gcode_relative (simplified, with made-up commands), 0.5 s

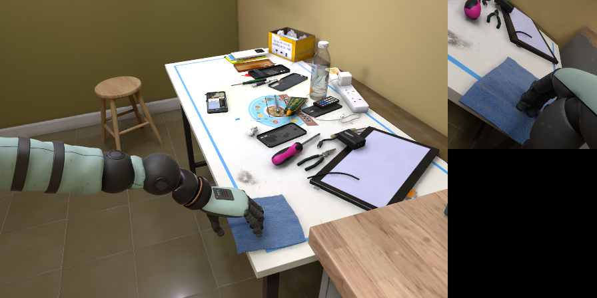R 376 28 10, 13 -2 -99, 99 -4 13, 56, tips 15 11 124, 24 81 126, 5 82 126, -14 83 122, -36 84 110. Camera 229 -483 586, 20 80 -57, 96 -29 -6

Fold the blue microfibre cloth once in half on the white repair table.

G91 G1 X1.5 Y5.1 Z-5.5 A0.1 B-19.4 C-1.7 S37.2
M100 (thumb) -0.1 7.8 0.1
M100 (index) -1.5 -9.4 0.7
M100 (middle) 0.0 -10.0 0.0
M100 (ring) 0.9 -10.4 0.0
M100 (little) 1.5 -6.6 0.1
